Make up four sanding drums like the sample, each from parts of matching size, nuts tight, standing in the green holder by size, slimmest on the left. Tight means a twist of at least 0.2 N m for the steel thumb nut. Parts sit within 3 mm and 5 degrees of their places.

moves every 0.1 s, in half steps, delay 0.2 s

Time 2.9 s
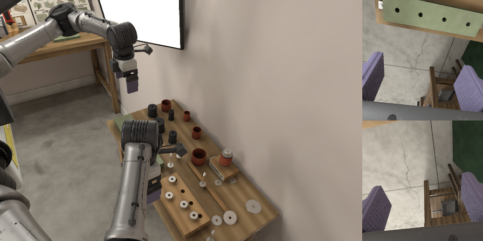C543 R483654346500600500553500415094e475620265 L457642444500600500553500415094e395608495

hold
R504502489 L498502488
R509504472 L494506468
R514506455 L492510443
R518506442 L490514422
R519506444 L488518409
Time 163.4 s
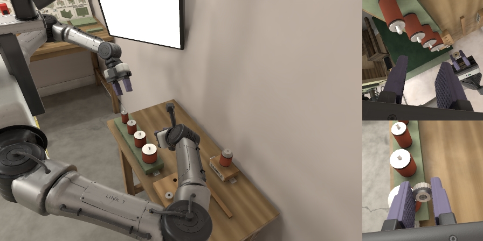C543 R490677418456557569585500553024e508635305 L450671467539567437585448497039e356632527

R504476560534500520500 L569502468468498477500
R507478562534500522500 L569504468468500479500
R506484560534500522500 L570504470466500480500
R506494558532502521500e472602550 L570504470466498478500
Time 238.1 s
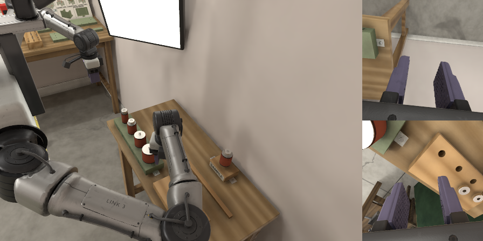C543 R497683386499600500600501490040e508641308 L411671490500600500453500588035e338612524

R555536419500462500500
R550538424500466500500
R542540436500470500500
R529540456500476498500
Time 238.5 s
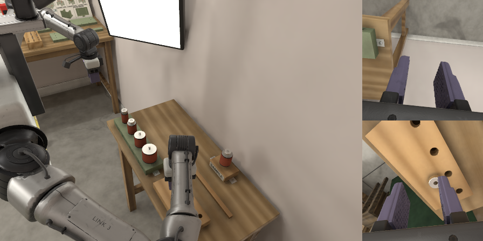C543 R508690368499600500599501517040e500640289 L411671490500600500453500588035e338612524

R518534475500482498500
R508520490500490500500
hold
hold
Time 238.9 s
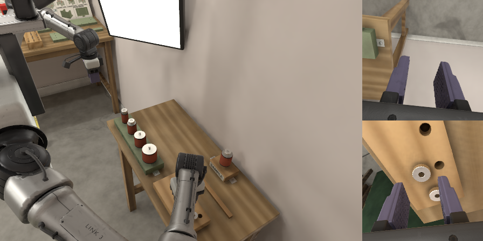C543 R514698360500600500594500533040e495640281 L411671490500600500453500588035e338612524

hold
hold
R495520507e506500509
R494540511
R496544511
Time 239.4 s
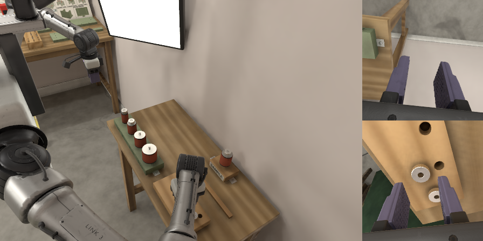C543 R514698360500600500594500533040e495641281 L411671490500600500453500588035e338612524

R497536505
R498522500
hold
hold
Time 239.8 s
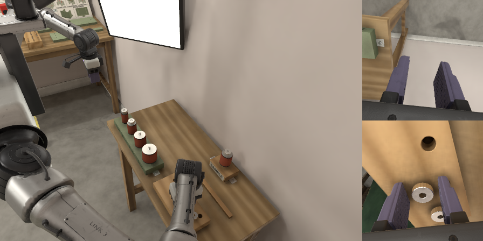C543 R513707362499600500594500533040e496643284 L411671490500600500453500588035e338612524

R500500500500500500476
hold
hold
hold
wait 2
